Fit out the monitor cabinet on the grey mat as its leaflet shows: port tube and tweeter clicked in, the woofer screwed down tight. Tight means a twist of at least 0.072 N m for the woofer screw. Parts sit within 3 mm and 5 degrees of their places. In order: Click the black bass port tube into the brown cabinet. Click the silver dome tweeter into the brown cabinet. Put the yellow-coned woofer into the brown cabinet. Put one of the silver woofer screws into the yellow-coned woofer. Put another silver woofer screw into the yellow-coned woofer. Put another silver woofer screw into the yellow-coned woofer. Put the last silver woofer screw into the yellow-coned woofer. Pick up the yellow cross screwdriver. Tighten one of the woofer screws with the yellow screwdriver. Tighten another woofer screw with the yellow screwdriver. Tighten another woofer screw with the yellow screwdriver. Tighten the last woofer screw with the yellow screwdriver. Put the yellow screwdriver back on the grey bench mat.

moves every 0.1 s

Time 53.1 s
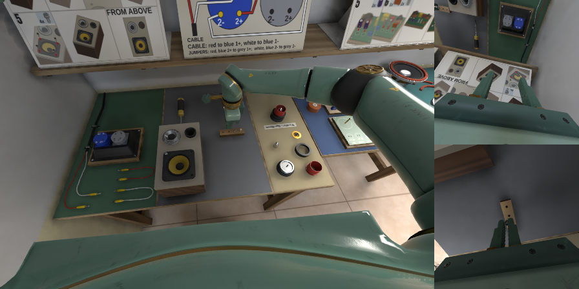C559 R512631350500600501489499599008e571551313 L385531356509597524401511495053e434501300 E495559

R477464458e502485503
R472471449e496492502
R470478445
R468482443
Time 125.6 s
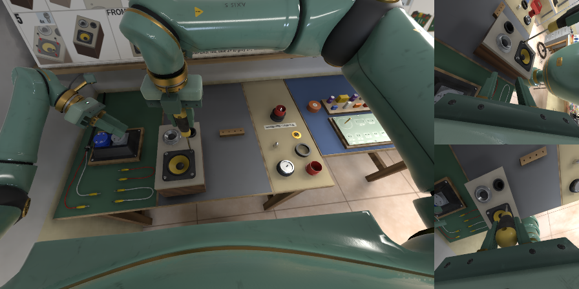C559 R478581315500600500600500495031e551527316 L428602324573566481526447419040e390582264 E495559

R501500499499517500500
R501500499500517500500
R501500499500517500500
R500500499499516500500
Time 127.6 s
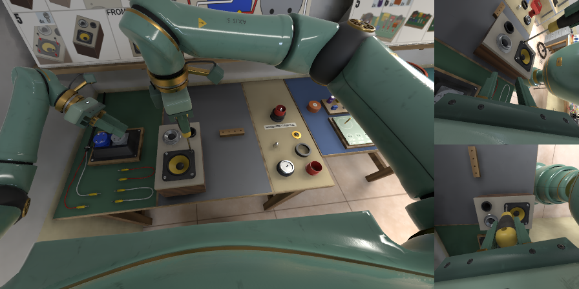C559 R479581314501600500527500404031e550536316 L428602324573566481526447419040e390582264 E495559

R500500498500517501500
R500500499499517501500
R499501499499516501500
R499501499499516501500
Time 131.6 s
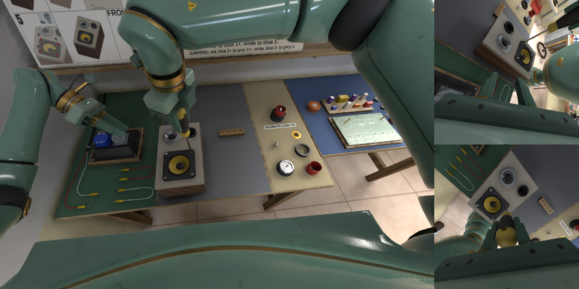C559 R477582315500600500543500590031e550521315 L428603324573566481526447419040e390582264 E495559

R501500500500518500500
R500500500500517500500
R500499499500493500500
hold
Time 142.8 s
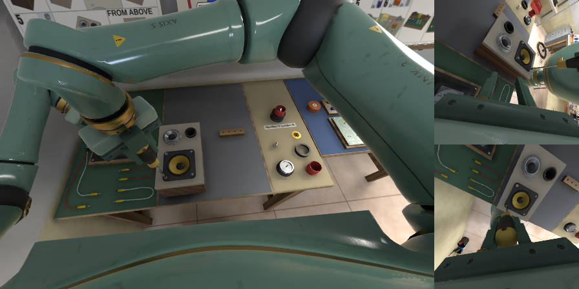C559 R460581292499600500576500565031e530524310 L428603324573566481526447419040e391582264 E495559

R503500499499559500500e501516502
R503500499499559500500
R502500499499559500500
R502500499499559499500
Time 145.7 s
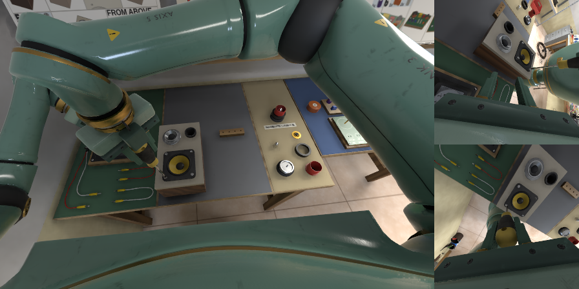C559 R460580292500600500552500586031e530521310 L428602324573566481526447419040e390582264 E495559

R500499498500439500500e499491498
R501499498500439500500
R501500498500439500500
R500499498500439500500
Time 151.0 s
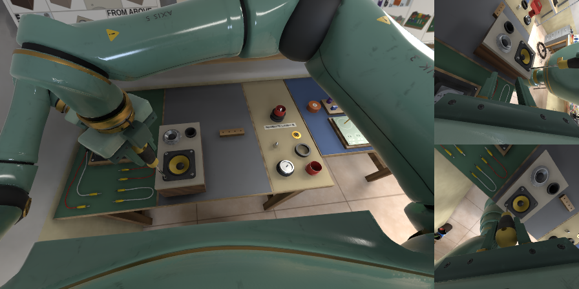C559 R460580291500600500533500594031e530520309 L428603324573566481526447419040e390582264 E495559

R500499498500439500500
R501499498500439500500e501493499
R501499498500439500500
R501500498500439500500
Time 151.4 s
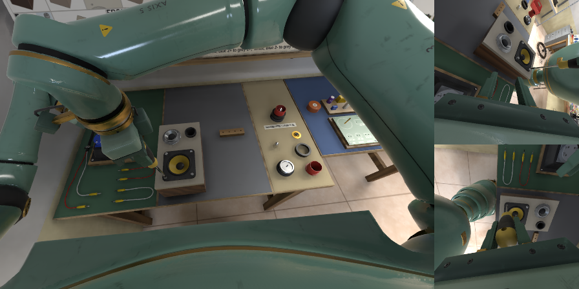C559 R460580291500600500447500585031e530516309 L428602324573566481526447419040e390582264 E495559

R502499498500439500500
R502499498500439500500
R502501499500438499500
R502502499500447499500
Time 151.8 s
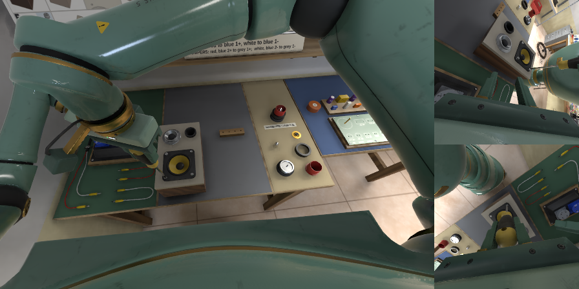C559 R460580290500600500403500523031e530512308 L428602324573566481526447419040e390582264 E495559

R500502500500489500500
R499502500500533500500e499508503
R499501501500556500500
R499501501500561500500
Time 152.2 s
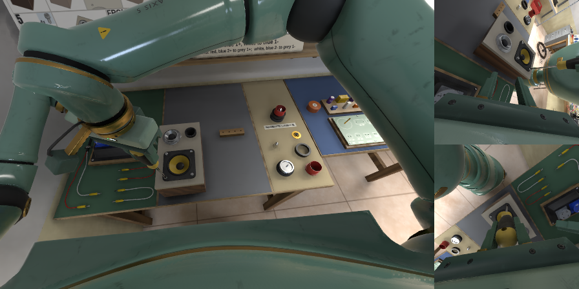C559 R460581290500600500406500535031e530514308 L428602324573566481526447419040e390582264 E495559

R500500501500561500500
R500500501500561500500e499510502
R500500501500561500500
R501500501500561499500
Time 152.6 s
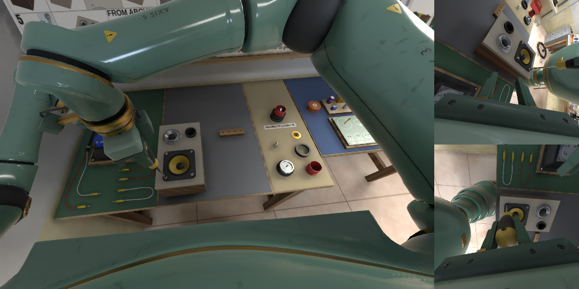C559 R460581291499600500469500595031e530518309 L428603324573566481526447419040e390582264 E495559

R501500501500561499500
R501500501500562499500e500513502
R502500501500562499500
R502500501499561500500
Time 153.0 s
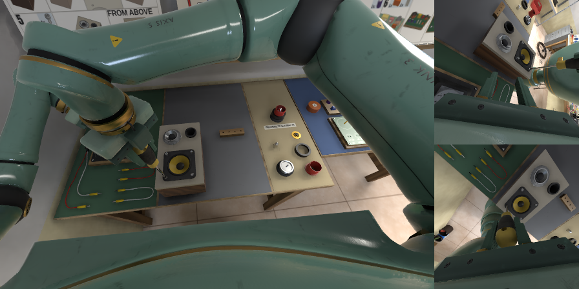C559 R460582292500600501555500583031e530523310 L428603324573566481526447419040e391582264 E495559

R503500500499561500500
R502500499500561499500
R502500499499561499500e499516501
R502500499499561500500
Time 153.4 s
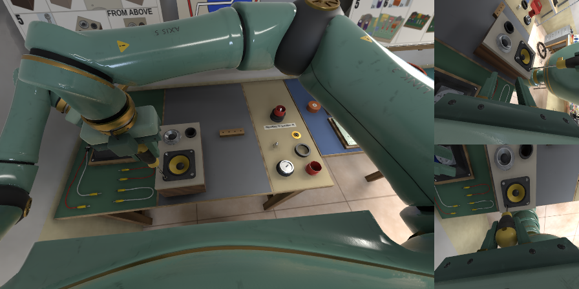C559 R460582292500600501598500521031e530528311 L428603324573566481526447419040e390582264 E495559

R503500499499561500500
R502500498499561500500
R502500498499561500500
R501500497499561500500e497520498
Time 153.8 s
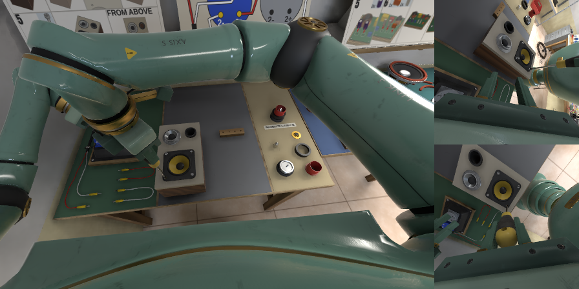C559 R461581292500600501570501428031e530534311 L428602324573566481526447419040e390582264 E495559

R501500497499561500500
R501500498499557500500
R500500498499536501500
R500500499499514500500
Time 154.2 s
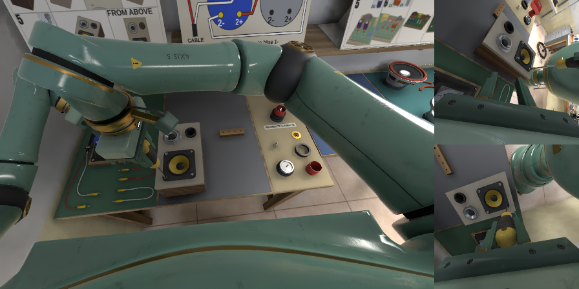C559 R461581291500600500502500400031e529541310 L428603324573566481526447419040e390582264 E495559

hold
hold
R501498499
R501496499500496501500
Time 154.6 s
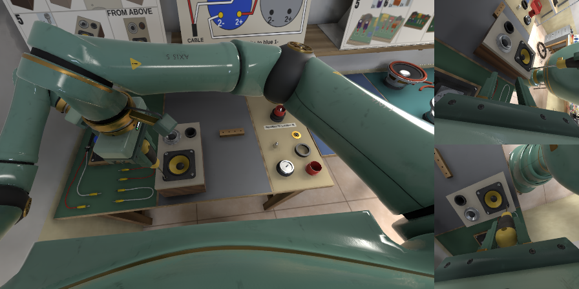C559 R461581291501600500500500400031e529541310 L428603324573566481526447419040e390582264 E495559

R500496500499475500500
R500498501499452500500
R499499501500441500500
R499499501500440501500
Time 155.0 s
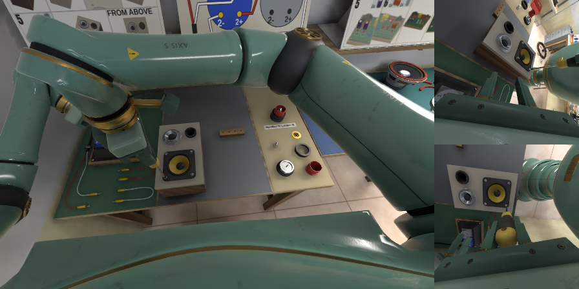C559 R461581292500600500554499416031e530535311 L428603324573566481526447419040e390582264 E495559

R499499501500439501500e501486501
R499499501500439500500
R499499500500439500500
R499499499500439500500
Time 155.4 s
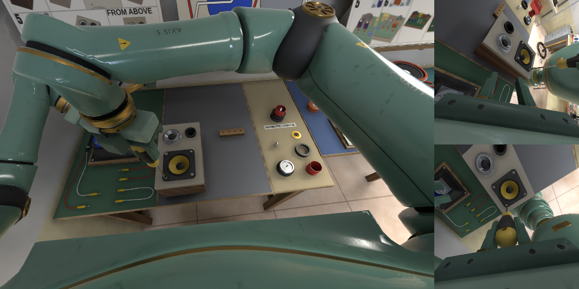C559 R461580292501600500599499489031e530528311 L428602324573566481526447419040e390582264 E495559

R499499499500439501500
R499499499500439501500e500490499
R499499499500439500500
R499499499500439500500
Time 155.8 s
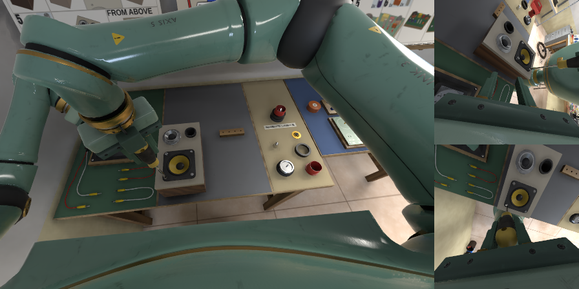C559 R460580292500600500571500571031e530523310 L428602324573566481526447419040e390582264 E495559

R499499498500439500500
R499499498500439500500
R500499498500439500500
R501499498500439500500e501493499
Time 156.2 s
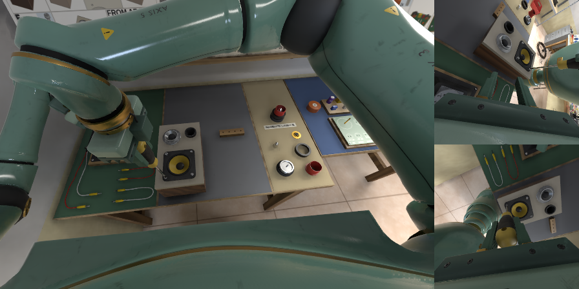C559 R460581291500600500500500600031e529518309 L428602324573566481526447419040e390582264 E495559

R501499498500439500500
R501499498499439500500
R502499498499439500500
R502500498500439500500
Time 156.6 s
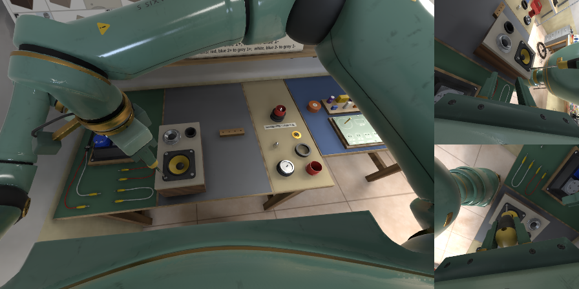C559 R460580290500600499416500554031e530514308 L428602324573566481526447419040e390582264 E495559

R502501499500438500500
R502502499500446499500
R501502499500487500500
R499502500500530500500e499507502
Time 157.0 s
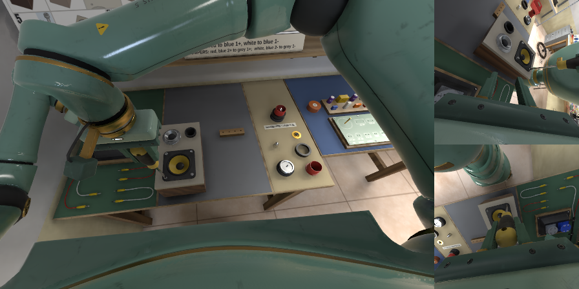C559 R461581290500600500400500495031e530512308 L428602324573566481526447419040e390582264 E495559

R499501500500551500500
R499501501500556500500
R499501501500557500500
R500501501500557500500e499510502
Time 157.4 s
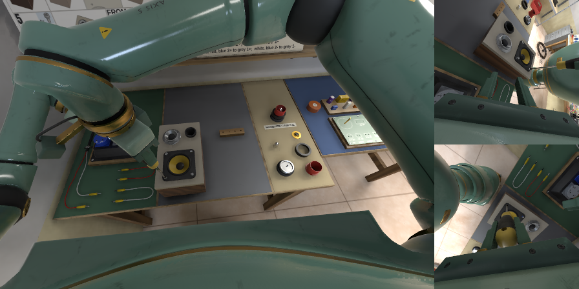C559 R460581291500600500425500566031e530515308 L428602324573566481526447419040e390582264 E495559

R500501501500557499500
R501501501500557499500
R501501501500556499500
R501501501500556499500e502513503
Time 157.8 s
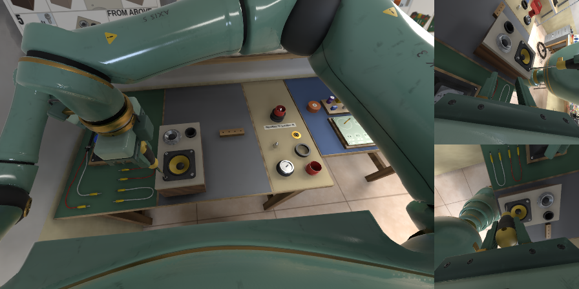C559 R460582291499600500487500599031e530519309 L428603324573566481526447419040e391582264 E495559

R502501501500557499500
R502501501500557499500
R503501501499557500500
R503501500499556500500
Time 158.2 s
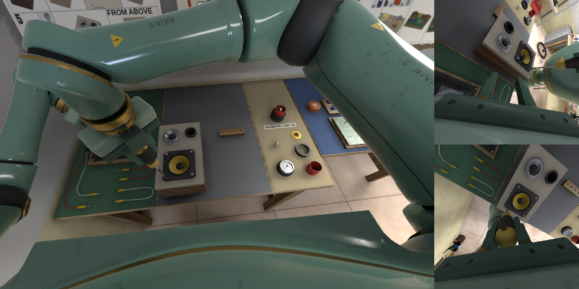C559 R460581292499600500571500570031e530523310 L428602324573566481526447419040e390582264 E495559

R502501500499556499500
R502501499499556499500e499516501
R502501499499557499500
R503501498499557500500
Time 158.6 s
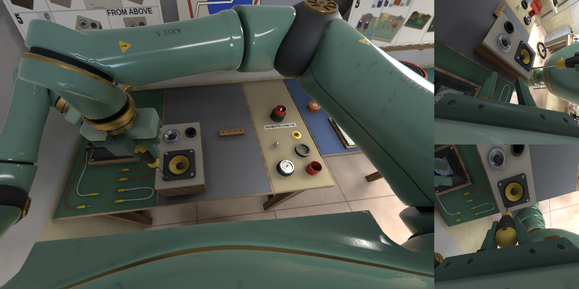C559 R460581292500600501600500495031e531529311 L428602324573566481526447419040e390582264 E495559

R502501498499556500500
R502501498499556500500
R501501498499557500500e499519499
R501501498499557500500
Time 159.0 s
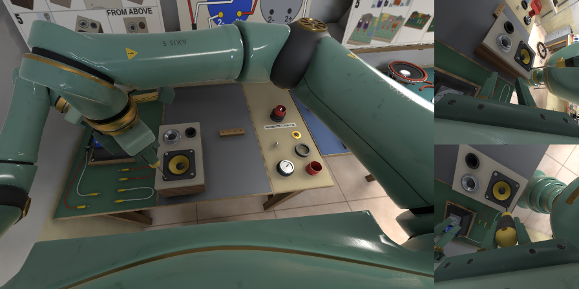C559 R461581292500600501565501424031e530535311 L428602324573566481526447419040e390582264 E495559

R501501498499556500500
R501501498499552500500
R500501498500534500500
hold
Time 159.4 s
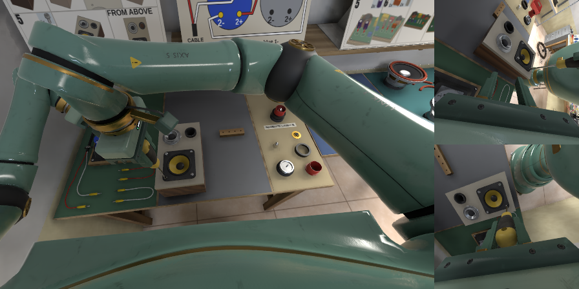C559 R461581291501600500501500400031e529540310 L428602324573566481526447419040e390582264 E495559

hold
hold
R500498499
R500495499499496501500
R500495500499475500500
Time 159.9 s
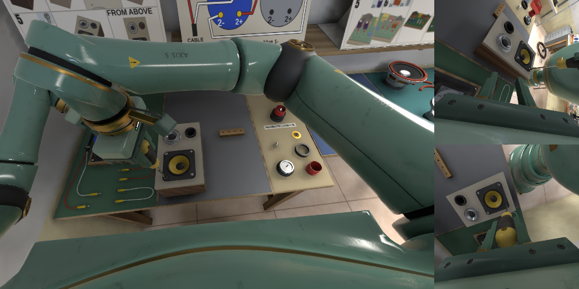C559 R461581291501600500500500400031e529540310 L428603324573566481526447419040e390582264 E495559

R501498501500452500500
R500499501500441500500e503486502
R500499501500439501500
R499499501500439501500
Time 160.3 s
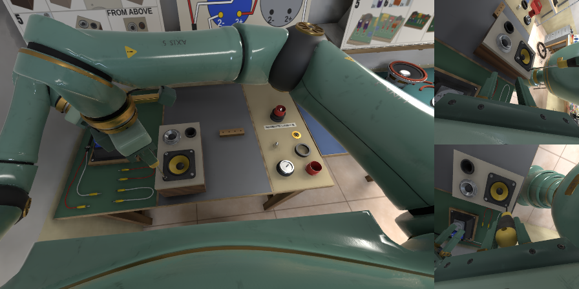C559 R461580292500600500571500430031e530534311 L428602324573566481526447419040e390582264 E495559

R499499501500439500500
R498499500500439500500
R498499500500439500500
R499499500500439500500e500489499
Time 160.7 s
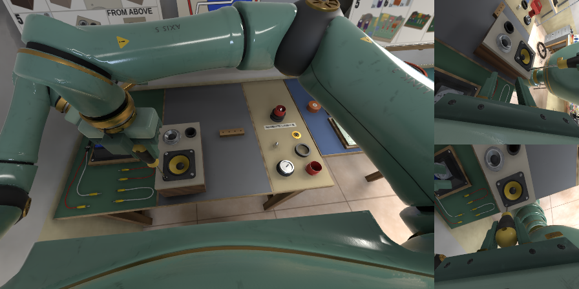C559 R460580292500600500599500511031e530526311 L428602324573566481526447419040e390582264 E495559

R499499499500439500500
R499500498500439500500
R499499498500439500500
R499499498500439500500
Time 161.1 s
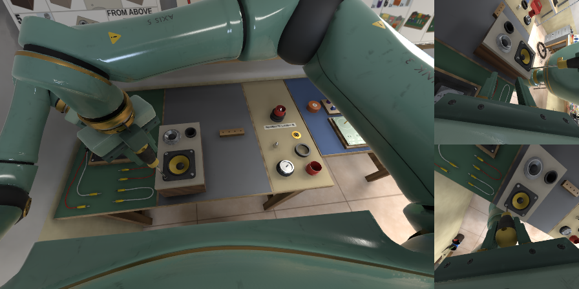C559 R460581292500600500554500584031e530521310 L428603324573566481526447419040e390582264 E495559

R499499498500439500500
R500499498500439500500
R501499498499439500500e501493499
R501499498499439500500
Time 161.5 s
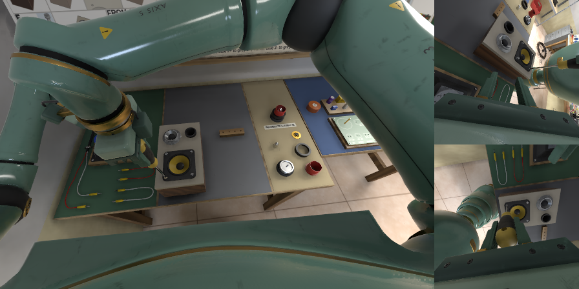C559 R460580291500600500468500595031e530517309 L428602324573566481526447419040e390582264 E495559

R501500498500439500500
R502499498500439500500
R502499498500438500500
R502500499500439500500
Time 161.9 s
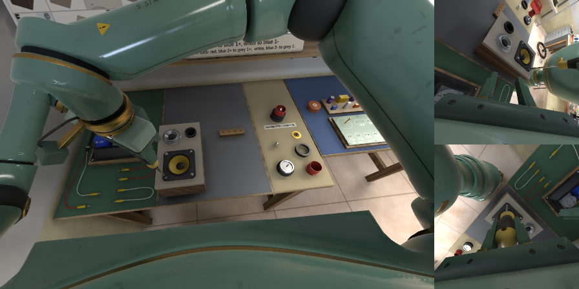C559 R460580290500600500406500534031e530513308 L428602324573566481526447419040e390582264 E495559

R502502499500447500500
R501503499500488499500e500503501
R499502500500533500500
R499501500500557500500
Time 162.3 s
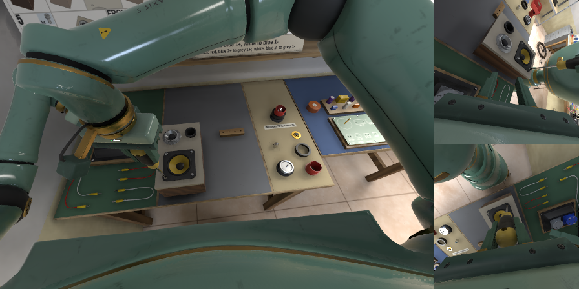C559 R460582290500600500401500514031e530513308 L428603324573566481526447419040e390582264 E495559

R499501501500561500500
R499501501500562500500
R499501501500562500500e498512502
R500501501500562500500
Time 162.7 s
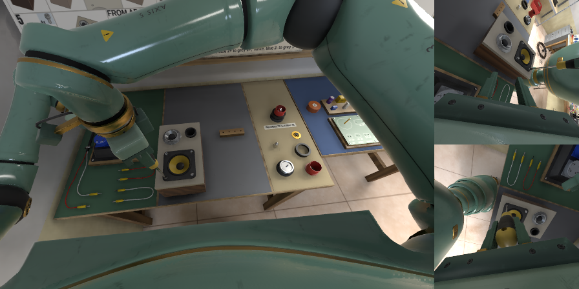C559 R460582291500600500449500586031e529517309 L428603324573566481526447419040e391582264 E495559

R501501502500561500500
R501501502499562500500
R501501502499562499500
R502501501500562499500e499514502
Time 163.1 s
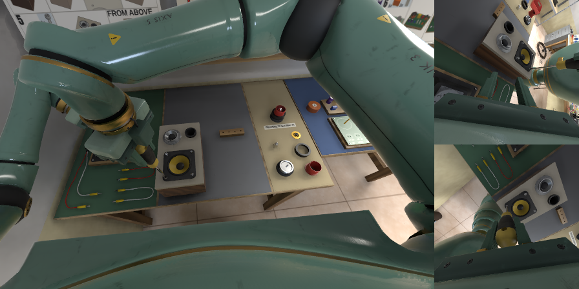C559 R459582292499600500524500597031e530521310 L428603324573566481526447419040e391582264 E495559

R502501500500562499500
R503501500500562499500
R503501500499561500500
R503501499499561500500
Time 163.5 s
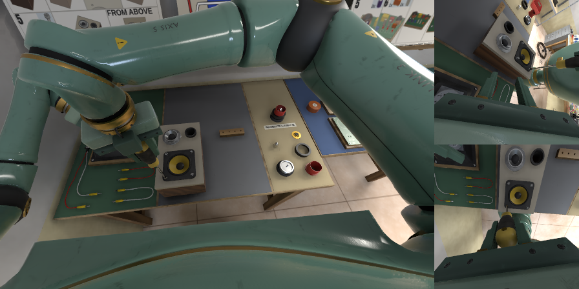C559 R460581292500600501591500542031e531526311 L428602324573566481526447419040e390582264 E495559

R502501499499561499500e500517501
R502500498499561499500
R502500498499561500500
R502500498499561500500
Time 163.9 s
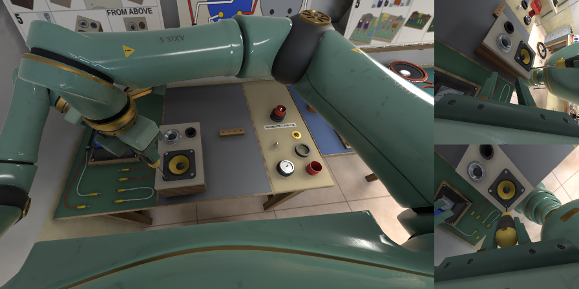C559 R461581292500600501584500446031e530532311 L428602324573566481526447419040e390582264 E495559

R502501498499561500500
R501501497499561500500e498521498
R501501497500557500500
R500501498499537500500
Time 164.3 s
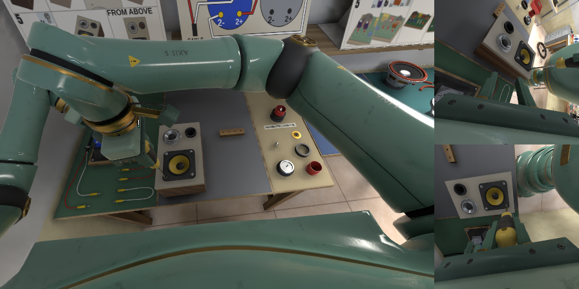C559 R461581291501600501513501401031e530539310 L428602324573566481526447419040e390582264 E495559

R500500499499514501500
hold
hold
R500498499
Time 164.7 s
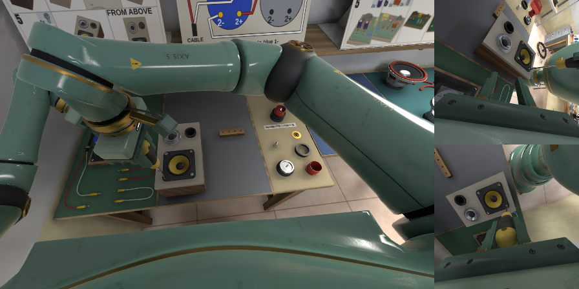C559 R461581291500600501500501400031e529540310 L428602324573566481526447419040e390582264 E495559

R500496500499496500500
R500496500499475500500
R500498501500452500500
R500499501500441501500
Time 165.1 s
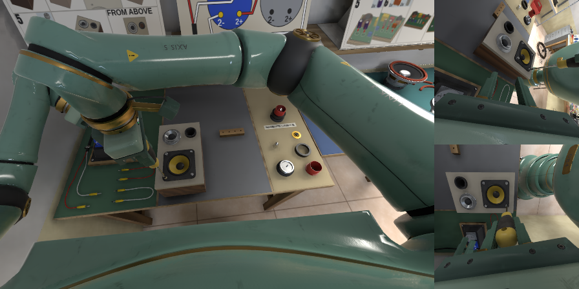C559 R461581292500600500545500411031e530537310 L428602324573566481526447419040e390582264 E495559

R499499501500439501500
R499499501500439500500e500486500
R499499501500439500500
R498499500500439500500
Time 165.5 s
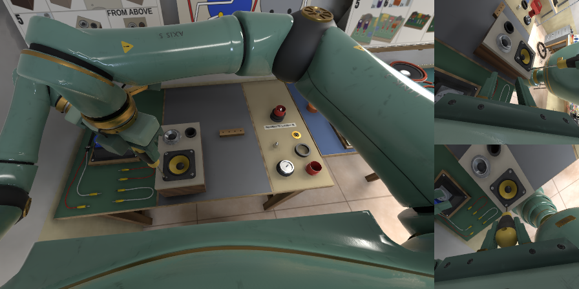C559 R461581292500600500598500479031e531530311 L428603324573566481526447419040e390582264 E495559

R498499500500439500500
R499499500500439500500
R499499499500439500500
R499499498500439500500e498490498
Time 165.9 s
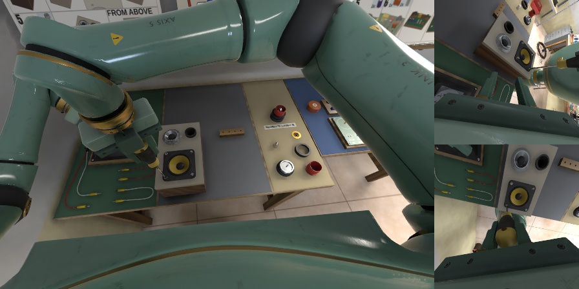C559 R460581292500600500577499563031e530523310 L428603324573566481526447419040e390582264 E495559

R499499498500439500500
R499499498500439500500
R499499498499439500500
R500499498499439500500
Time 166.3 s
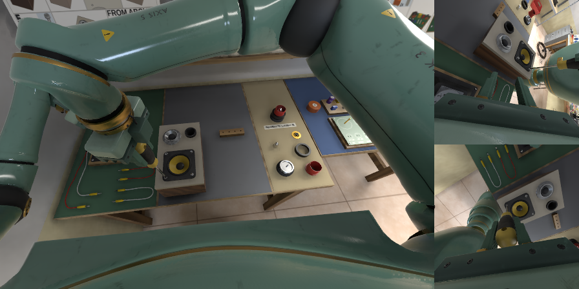C559 R459581291501600500499500600031e529519309 L428603324573566481526447419040e390582264 E495559

R501499498500439500500
R502499497500439500500
R502500497500439500500e501494499
R501500498500439500500
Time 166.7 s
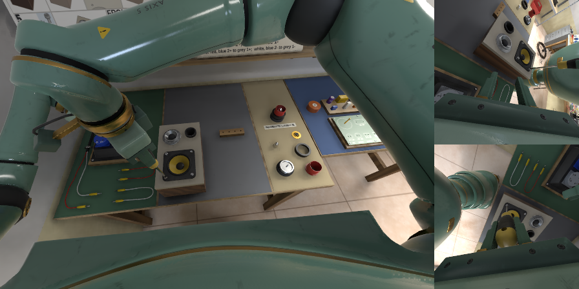C559 R460581290500600500422500562031e529515308 L428602324573566481526447419040e390582264 E495559

R502500499499439500500
R502500499500439500500
R502501499500443500500
R502501499500464499500
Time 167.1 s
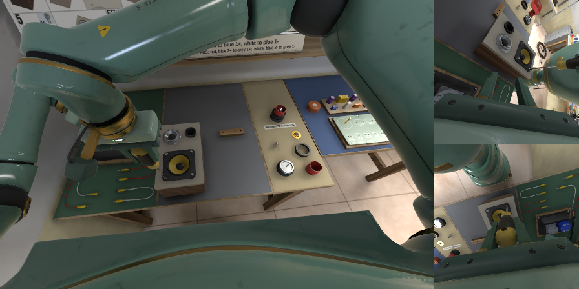C559 R461581290500600500401500484031e530512308 L428602324573566481526447419040e390582264 E495559

R501500500500486499500
hold
R500500500500500500500
R500500499500504500500
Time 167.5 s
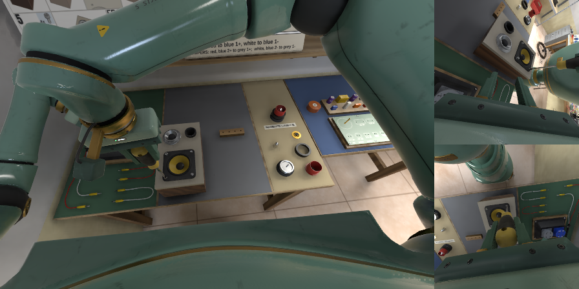C559 R461581290500600500402500479031e530511307 L428602324573566481526447419040e390582264 E495559

R500501500500524500500e500506502
R499501500500546500500
R499501500500558500500
R499501500500560500500
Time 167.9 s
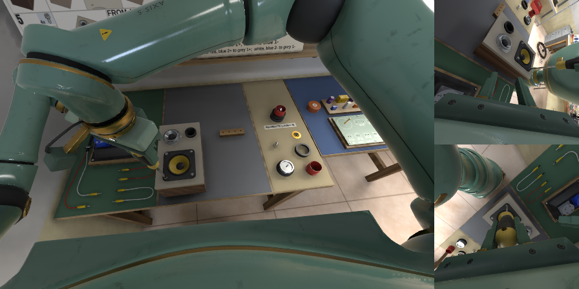C559 R460582290500600500410500544031e530514308 L428603324573566481526447419040e390582264 E495559

R499501501500560500500e498511502
R499501501500560500500
R500501502500560500500
R501501502500560500500
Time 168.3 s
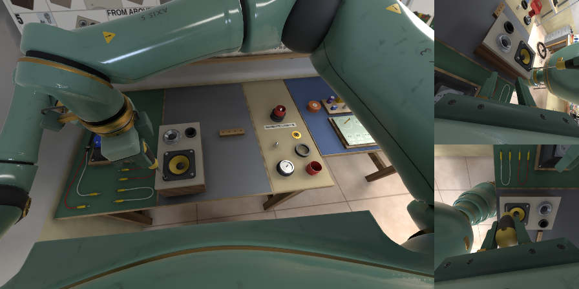C559 R459582291499600500476500597031e530518309 L428602324573566481526447419040e390582264 E495559

R501501501500560499500
R501501501500559499500e500512502
R502501501500559499500
R502501501499560500500
